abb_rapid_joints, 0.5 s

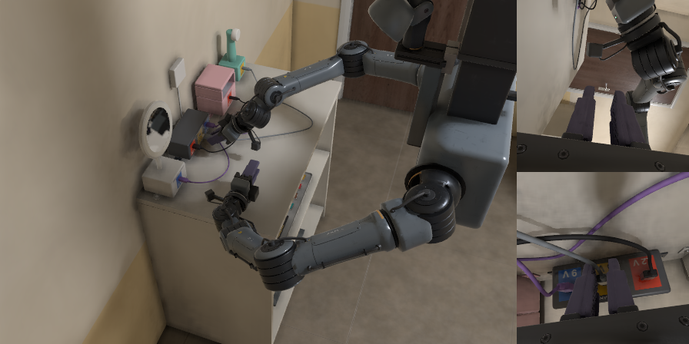R joints 72 27 -84 76 -41 -43 115, 725 -135 39, 72 0 -69, 0 100 0, 16. L joints 74 34 -115 79 28 44 -11, 537 -6 91, -1 -100 -1, 0 -1 100, 22. Torso joints 467. Base. Camera 103 1122 1345, 24 -65 -73, -94 -34 -1
T_ROB_R: MoveAbsJ [72.4,27.4,-84.3,76.2,-41.3,-43.4,115.4], vmax, fine, tool0;
T_ROB_R: g_MoveTo 15.7;
T_ROB_L: MoveAbsJ [73.6,34.5,-115.1,79.4,28.5,44.4,-10.7], vmax, fine, tool0;
T_ROB_L: g_MoveTo 22.1;
Set_torso [466.6];
Set_base [0.0,0.0,0.0];

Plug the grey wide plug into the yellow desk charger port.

T_ROB_R: MoveAbsJ [72.5,27.0,-84.6,75.3,-40.1,-43.2,114.5], vmax, fine, tool0;
T_ROB_R: g_MoveTo 0.4;
